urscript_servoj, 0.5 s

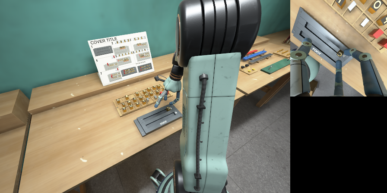R joints 58 10 113 20 61 35, 229 -306 84, 6 18 -98, -24 -95 -19, 71, tips 0 -82 147, 21 13 148, -21 13 148. Torso joints 204. Base. Camera 27 146 577, 45 -57 -69, -78 -62 0
servoj([1.0156, 0.1795, 1.9679, 0.3474, 1.0566, 0.6095])
rq_move(128)
set_thumb([0.000, -0.082, 0.147])
set_index([0.021, 0.013, 0.148])
set_middle([-0.021, 0.013, 0.148])
set_torso([0.204])
set_base([0.000, 0.000, 0.0000])

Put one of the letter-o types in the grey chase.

servoj([0.8991, 0.3515, 1.5927, 0.3127, 1.2205, 0.7548])
rq_move(127)
set_index([0.022, 0.013, 0.146])
set_middle([-0.021, 0.012, 0.147])
